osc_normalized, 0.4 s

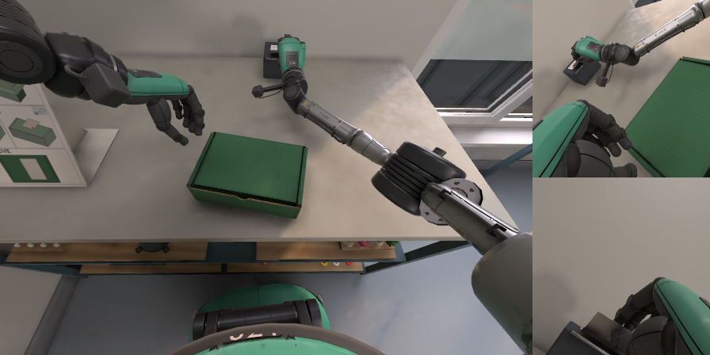R 832 -133 880, 90 -2 -43, 43 -1 90, 0, tips 16 45 122, 20 56 125, 4 56 125, -12 52 121, -27 55 110. L 453 103 927, -3 -8 -100, -75 66 -3, 15, tips 15 -32 125, 21 -62 125, 4 -62 126, -12 -63 122, -27 -65 109. Base. Head -6 46. Camera 168 -8 1206, 53 -7 -85, -10 -99 2

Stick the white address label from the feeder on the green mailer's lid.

[0.095, -0.012, 0.246, 0.000, 0.000, 0.000, 1.00, 0.000, 0.000, 0.000, 0.002, -0.009, -0.004, 0.000, 0.000, 0.000, 0.000, 0.000, 0.000, 0.000, 0.000, 0.000, 0.000, 0.000, 0.000, 0.000, 0.000, 0.000, 0.67, 0.000, 0.000, 0.000, 0.000, 0.000, 0.000, 0.000, 0.000, 0.000, 0.000, 0.000, 0.000, 0.000, 0.000, 0.000, 0.000, 0.000, 0.000, 0.000, 0.000]
